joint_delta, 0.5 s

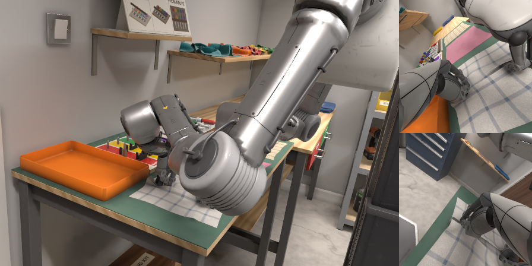R joints 12 8 -71 110 22 -68 -12, 290 156 16, 0 1 -100, 0 100 1, 0, tips 20 54 128, 24 62 135, 5 55 133, -11 55 132. L joints 11 36 -36 113 62 -70 -48, 440 151 14, 0 -1 -100, 0 100 -1, 0, tips 21 -59 126, 24 -67 133, 6 -47 131, -11 -61 132. Torso joints 858. Base. Camera 12 886 434, 40 -87 -29, -89 -45 11

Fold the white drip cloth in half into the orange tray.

R500500500500500499500500t502524486i496475488m501489495r500498500 L501500499501498499502501t498509508i501503502m501496504r500510500 B500500500
